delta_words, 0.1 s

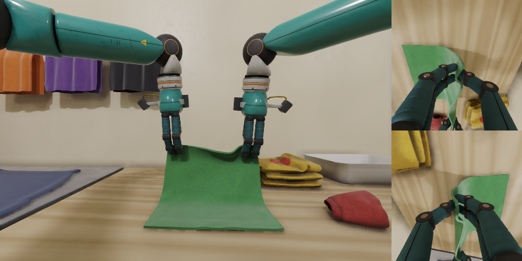R 132 53 422, -4 98 21, -10 21 -97, 0, tips 0 -8 146, 12 4 147, -12 4 147. L -52 44 439, 7 98 19, 8 -20 98, 0, tips 0 10 147, 12 -6 148, -12 -7 148. Base. Head 6 0. Camera 956, 0 0 100, 100 0 0

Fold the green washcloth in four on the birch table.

R right 1 down 4 near 7 tipaway 1t500517491i500486493m500487493 L left 2 down 3 near 9 tipaway 1t500482491i500515493m500513494 B500500500
